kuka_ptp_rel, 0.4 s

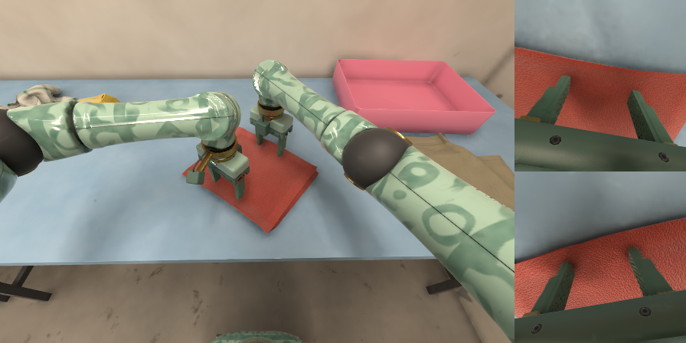R joints 81 -8 -56 32 85 -112 -71, 634 -40 23, -1 -2 -100, -63 -77 2, 67. L joints 91 24 -92 100 112 -103 69, 477 73 47, 0 0 -100, 63 77 0, 70. Torso joints 257. Base. Head 0 52. Camera 176 0 485, 62 0 -79, 0 -100 0

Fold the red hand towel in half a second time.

R: PTP_REL {A1 -1.35, A2 2.02, A3 0.21, A4 4.48, A5 0.91, A6 -2.21, A7 2.55}
